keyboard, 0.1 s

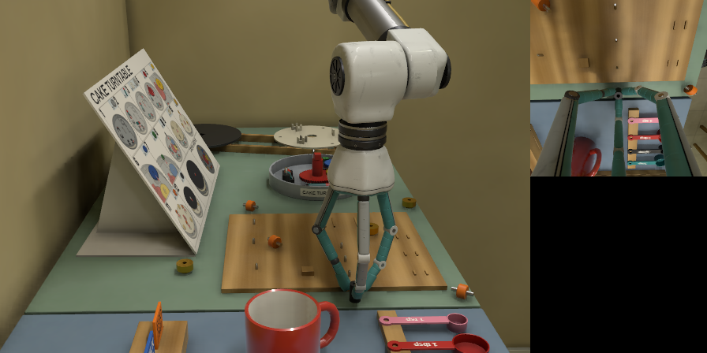R 120 435 739, 0 100 0, 86 0 -51, 13, tips 0 -13 200, 11 7 200, -11 6 200. Base. Camera 459, 0 35 94, 100 1 0

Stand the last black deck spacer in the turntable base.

> r5 x13 thumb 0 1 -1 index -1 0 -1 middle 1 0 -1
